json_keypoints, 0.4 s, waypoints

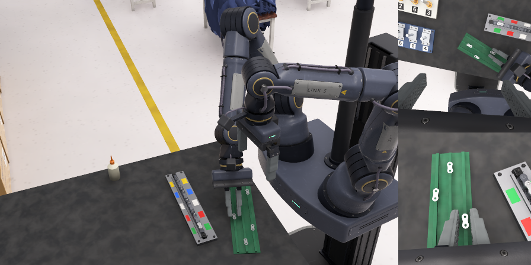R 400 62 28, 23 53 -82, 91 -40 0, 15. L 410 175 306, 0 0 -100, 0 -100 0, 110. Camera 915 920 1061, -35 -72 -60, -89 46 -4
{"right": {"points": [372.3, -1.7, 125.8, 384.3, 69.0, 28.0, 416.5, 54.8, 28.0]}, "left": {"points": [410.2, 175.1, 426.0, 410.0, 110.0, 306.0, 409.9, 240.0, 305.9]}}

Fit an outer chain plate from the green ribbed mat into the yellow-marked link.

{"right": {"points": [372.2, -1.7, 119.2, 384.1, 69.0, 21.4, 416.3, 54.8, 21.4]}, "left": {"points": [410.1, 174.9, 425.9, 410.0, 109.9, 305.9, 410.0, 239.9, 305.9]}}
